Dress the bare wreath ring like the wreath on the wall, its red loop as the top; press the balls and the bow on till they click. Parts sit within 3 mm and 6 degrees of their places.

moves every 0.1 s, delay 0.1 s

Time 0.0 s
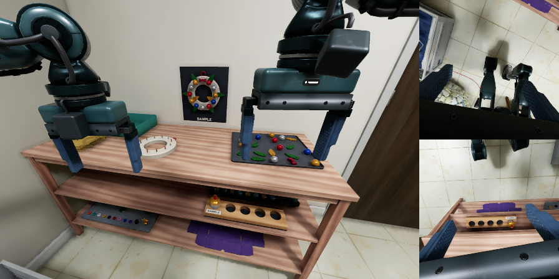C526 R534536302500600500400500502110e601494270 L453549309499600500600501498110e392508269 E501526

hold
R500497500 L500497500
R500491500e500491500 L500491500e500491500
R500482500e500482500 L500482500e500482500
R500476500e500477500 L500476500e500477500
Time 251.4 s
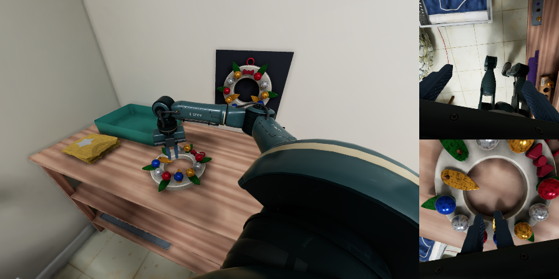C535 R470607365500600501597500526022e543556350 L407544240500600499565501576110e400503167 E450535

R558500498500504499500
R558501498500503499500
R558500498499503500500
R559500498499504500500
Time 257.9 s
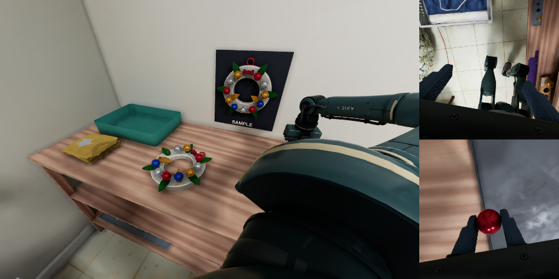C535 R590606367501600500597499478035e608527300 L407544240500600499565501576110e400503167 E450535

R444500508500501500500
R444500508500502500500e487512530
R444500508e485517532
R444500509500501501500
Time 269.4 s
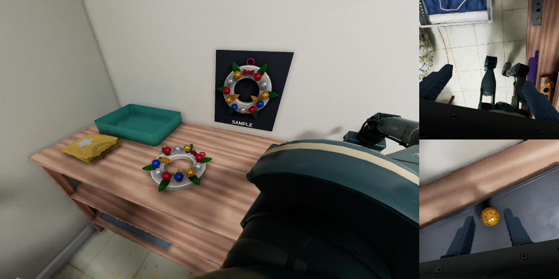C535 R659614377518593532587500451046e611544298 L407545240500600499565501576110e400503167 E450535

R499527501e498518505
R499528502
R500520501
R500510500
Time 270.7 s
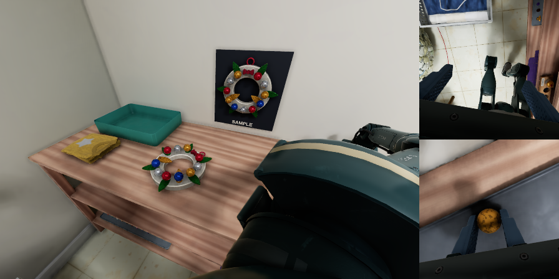C535 R659625377519593532587500450035e609550301 L407544240500600499565501576110e400503167 E450535

R499480500
R497470499
R492467499500499500500
R480467500
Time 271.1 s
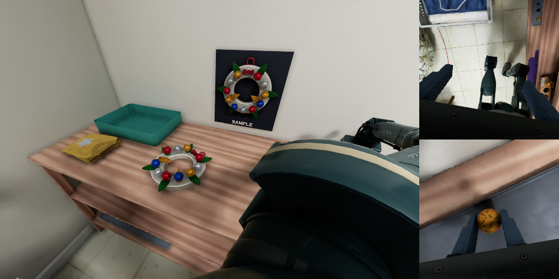C535 R659617377519593532587500450035e610545299 L407544240500600499565501576110e400503167 E450535

R466472500e504474482
R454481501
R448490501
R445497500500499501500
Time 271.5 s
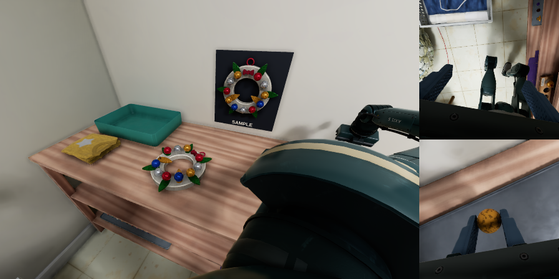C535 R646606378519593532587499451035e612534292 L407545240500600499565501576110e400503167 E450535

R444500500
R444500500e496485501
R443501501e496489505
R444501501e495490509
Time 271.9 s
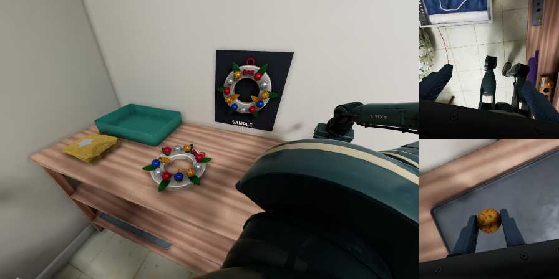C535 R622604378519593533587500451035e610525291 L407545240500600499565501576110e400503167 E450535

R444501501e495492511
R444500501500499500500e495496514
R444500501e495499516
R444500500e494501519
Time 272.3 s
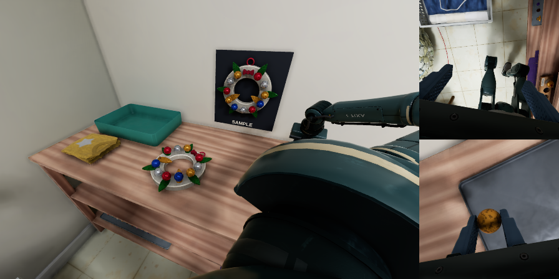C535 R599605378518593533588500452035e608522295 L407545240500600499565501576110e400503167 E450535

R444500500e493505522
R444500501
R444501501
R444501501499499501500
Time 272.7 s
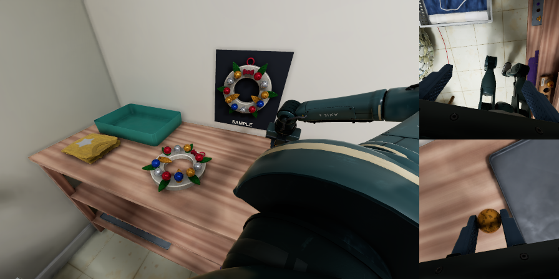C535 R575604378518592533588500452035e605523304 L407544240500600499565501576110e400503167 E450535

R444500500
R444500500
R444500500
R444500501500499500500
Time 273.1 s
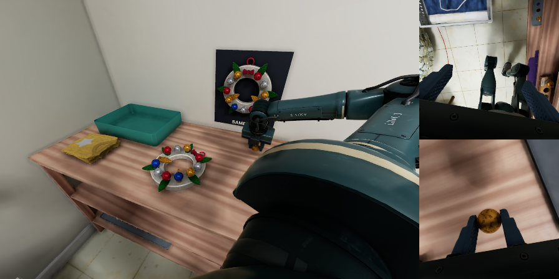C535 R552604378517593533588500453035e599530318 L407544240500600500565501576110e400503167 E450535

R444500501
R444500500
R444500500
R444500501500499500500
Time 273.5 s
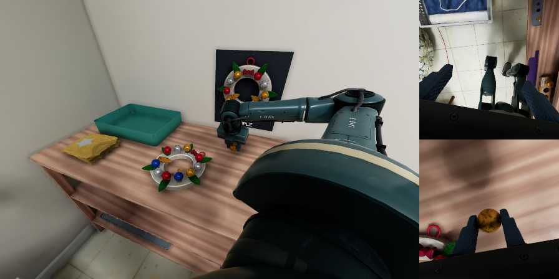C535 R528604378517593533589500454035e587541333 L407544240500600499565501576110e400503167 E450535

R444500501e453526527
R444500500
R444500500
R445501500500499500500
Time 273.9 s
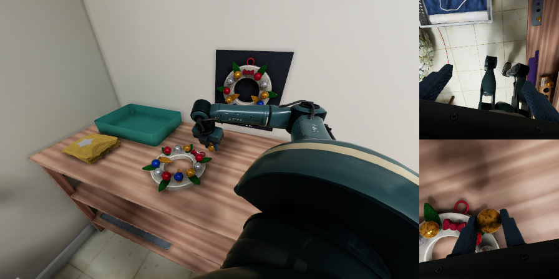C535 R504604379517593533589500454035e568553345 L407544240500600499565501576110e400503167 E450535

R444500500
R444500500501499500500
R444500500
R444500501
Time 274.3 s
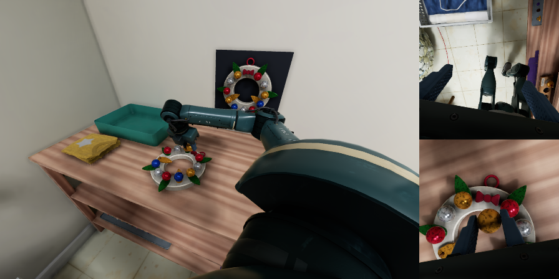C535 R481605379517593533589500455035e545560349 L407545240500600499565501576110e400503167 E450535

R445500501
R450501500500499500500
R457502500
R469504500
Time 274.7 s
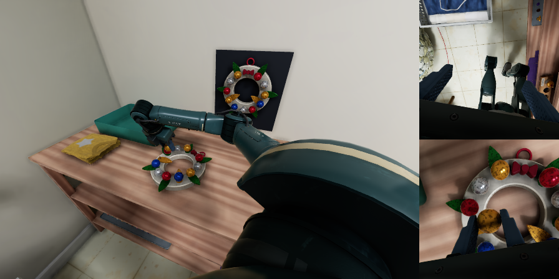C535 R458605379517593533589499455035e522562348 L407545240500600499565501576110e400503167 E450535

R480505500
R490504501
hold
R500500500
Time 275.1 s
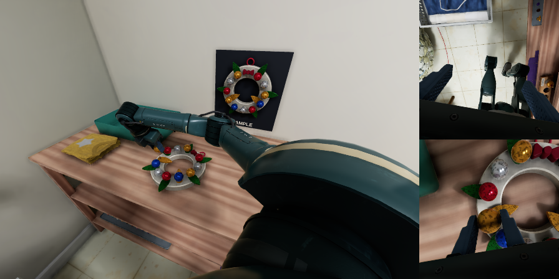C535 R448607379517593533590499456035e512561345 L407544240500600499565501576110e400503167 E450535

hold
R500502500
R501509500
R501516500
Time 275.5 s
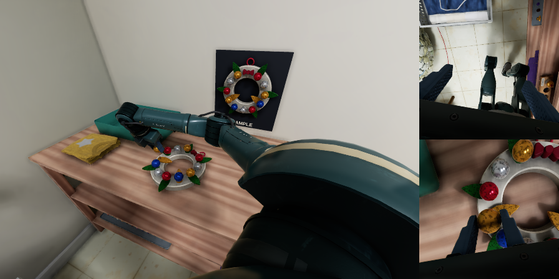C535 R448607379517593533590500456035e512562345 L407545240500600499565501576110e400503167 E450535

R500517501
R500514500
R500510500
R500508500
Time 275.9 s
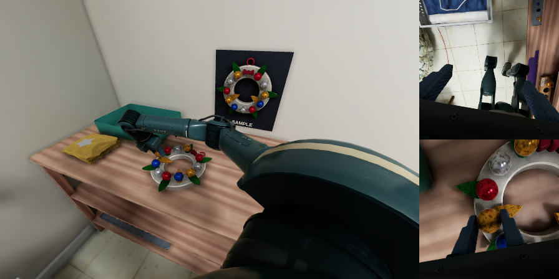C535 R448614379517593533590499456035e512564345 L407545240500600499565501576110e400503167 E450535

R500508500
R500509500
R500506500
hold
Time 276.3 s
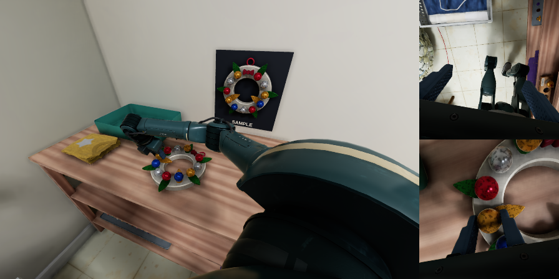C535 R448617380517593533590500456035e512566344 L407545240500600499565501576110e400503167 E450535

hold
hold
R500500500500500500510
R500500500500500500508
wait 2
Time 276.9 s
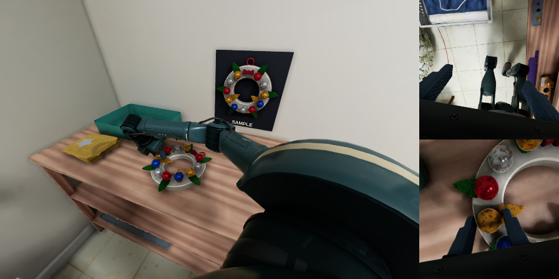C535 R448617379517593533590500456043e512566344 L407545240500600499565501576110e400503167 E450535

R500498500
R500489500
R500481500499500501500
R500485500496500502500
R500493500492500504500
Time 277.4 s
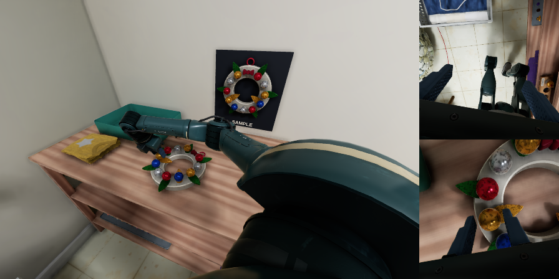C535 R448613379516593533590500456043e512564345 L407545240500600499565501576110e400503167 E450535

R499498499487500506500
R499498498485500508500
R499497498485500508500
R500497499486500507500
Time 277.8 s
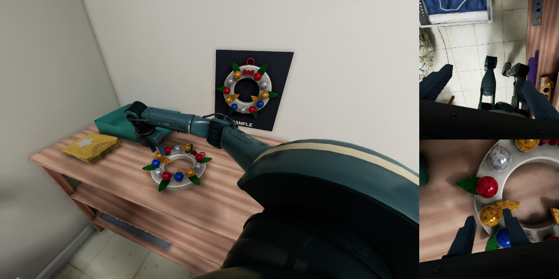C535 R448611379509598517590500456043e514563346 L407545240500600499565501576110e400503167 E450535

R499497499489500505500
R500498500492500504500
hold
R500500500
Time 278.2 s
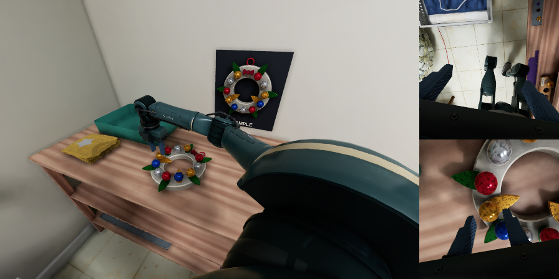C535 R448610379501600501590500456043e514563346 L407545240500600499565501576110e400503167 E450535

hold
R500500500500500500460
R500500500500500500460
R500500500500500500460
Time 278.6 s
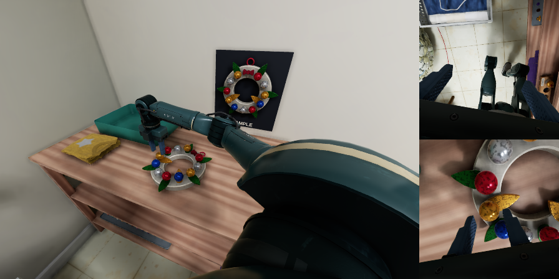C535 R448610379500600500590500456043e515563346 L407545240500600499565501576110e400503167 E450535

R500500500500500500467
hold
hold
hold
